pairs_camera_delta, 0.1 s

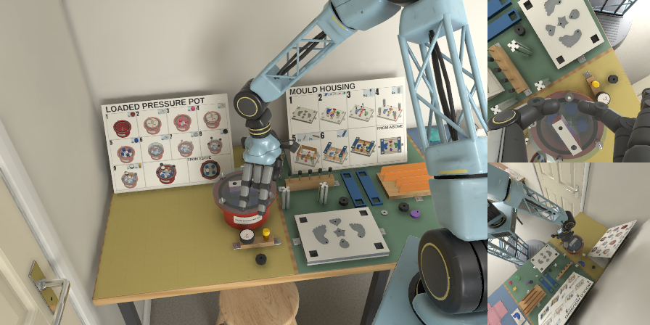R 80 62 1200, 20 80 56, -46 58 -67, 28, tips 0 -27 158, 30 125 157, 0 25 160, -30 122 159. Camera 974, -4 -77 -64

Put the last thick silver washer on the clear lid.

position x=+25 y=-20 z=-14 rotation rx=+0.8 ry=+14.3 rz=+12.5 grip=-1 thumb thumb_x=+0 thumb_y=+0 thumb_z=+0 index index_x=+0 index_y=+0 index_z=+0 middle middle_x=+0 middle_y=+0 middle_z=+0 ring ring_x=+0 ring_y=+4 ring_z=-4
